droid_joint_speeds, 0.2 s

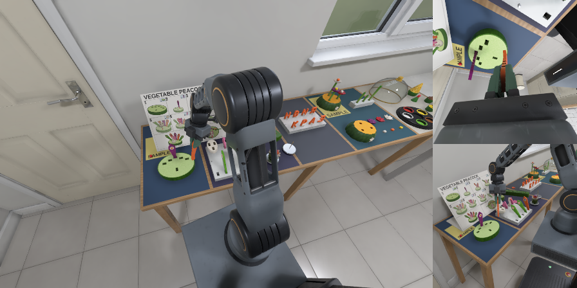R joints 1 21 111 18 57 51, 456 40 937, -13 25 -96, -89 -46 0, 7. Torso joints 474. Base. Head -24 52. Camera 9 136 1496, 57 -25 -78, -40 -92 0

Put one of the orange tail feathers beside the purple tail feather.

[-0.25, 0.19, -0.27, 0.16, -0.28, 1.32, 0.92, 0.000, 0.000, 0.000, 0.00, 0.00, 0.00]
